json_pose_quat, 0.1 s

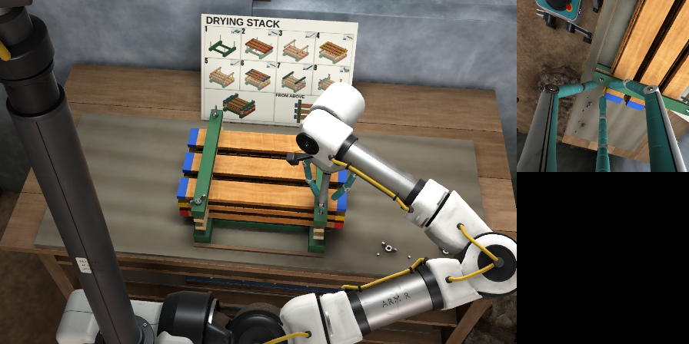R 441 -309 211, 0 1 -100, 99 -16 0, 30, tips 0 -21 199, 18 11 199, -19 11 199. Base. Camera -296 -253 1302, 59 7 -81, 10 -99 -1
{"arm": {"position": [0.441, -0.309, 0.211], "rotation": [0.002, -0.761, -0.648, -0.002], "gripper": 0.030, "thumb": [0.000, -0.021, 0.199], "index": [0.018, 0.011, 0.199], "middle": [-0.019, 0.011, 0.199]}, "base": [0.000, 0.000, 0.000]}

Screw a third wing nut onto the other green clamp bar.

{"arm": {"position": [0.441, -0.375, 0.198], "rotation": [-0.001, -0.783, -0.622, 0.000], "index": [0.018, 0.010, 0.199]}}
